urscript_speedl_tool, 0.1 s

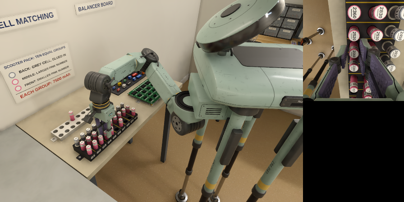R -173 600 569, 0 100 0, -84 1 55, 22. Base. Camera 668, 2 60 80, 100 -4 0

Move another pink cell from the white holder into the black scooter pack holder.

speedl(in_tool([0.000, -0.001, -0.074, 0.00, 0.00, 0.00]), a=5)
rq_move(189)
set_base([0.000, 0.000, 0.00])
